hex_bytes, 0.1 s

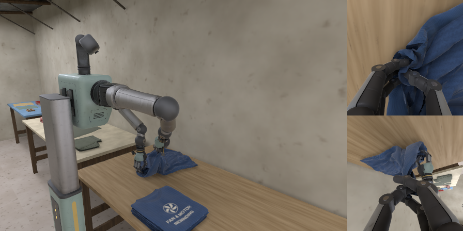R -79 538 1285, -15 70 70, -98 -1 -20, 0, tips 0 12 137, 23 -14 138, 0 21 152, -23 -14 139. L -232 781 1444, 1 100 -1, 70 1 72, 2, tips 0 4 140, 23 1 141, 0 -16 147, -23 -6 144. Base. Camera 804, 0 24 97, 100 -1 0

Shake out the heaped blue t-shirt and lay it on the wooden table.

800800800800800800FFF8008008008008008008008008008008008008127F87E37FA7EE7F3FFF80080080080080D7FD8008107FE800800800800800800
